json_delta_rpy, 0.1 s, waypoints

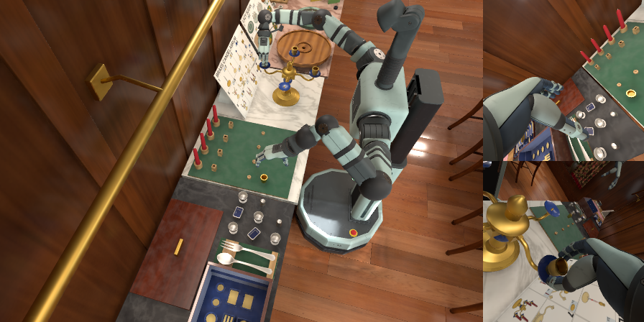R 551 -326 223, 0 0 -100, -10 100 0, 42, tips 13 12 104, 20 67 106, 5 67 106, -8 34 55. L 424 369 355, 0 0 -100, -100 -1 0, 81, tips 13 10 103, 18 -89 104, 3 -89 105, -11 -90 102. Base. Camera 388 1034 1344, 12 -55 -83, -98 -19 -2

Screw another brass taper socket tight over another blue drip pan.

{"right": {"position": {"x": -0.2, "y": 0.0, "z": -1.1}, "rotation": {"roll": -0.1, "pitch": 0.1, "yaw": -0.7}, "grip": 0.50, "thumb": {"thumb_x": 0.0, "thumb_y": 1.6, "thumb_z": 0.0}, "index": {"index_x": 0.0, "index_y": -1.9, "index_z": 0.0}, "middle": {"middle_x": 0.0, "middle_y": -2.0, "middle_z": 0.0}, "ring": {"ring_x": 0.0, "ring_y": 0.0, "ring_z": 0.1}}, "left": {"position": {"x": 0.3, "y": 0.5, "z": -0.3}, "rotation": {"roll": -0.1, "pitch": 0.1, "yaw": -0.4}}, "base": {"forward": -0.1, "left": 0.2, "turn_left": 0.0}}
